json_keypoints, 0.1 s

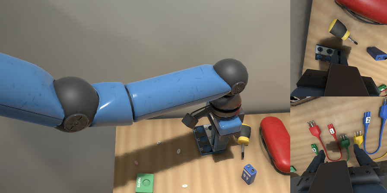R 529 44 65, 0 0 -100, 0 -100 0, 94. L 610 438 22, 0 0 -100, 29 -96 0, 9. Camera 494 -90 737, -8 69 -72, 100 5 -6
{"right": {"points": [529.3, 44.3, 184.6, 529.3, 101.3, 64.6, 529.3, -12.7, 64.6]}, "left": {"points": [609.7, 438.3, 141.9, 613.9, 424.3, 22.0, 605.7, 451.9, 21.9]}}

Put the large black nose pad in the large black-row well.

{"right": {"points": [529.4, 44.3, 184.4, 529.4, 101.3, 64.4, 529.4, -12.7, 64.4]}, "left": {"points": [610.0, 438.4, 136.5, 614.2, 424.1, 16.5, 605.8, 452.3, 16.5]}}
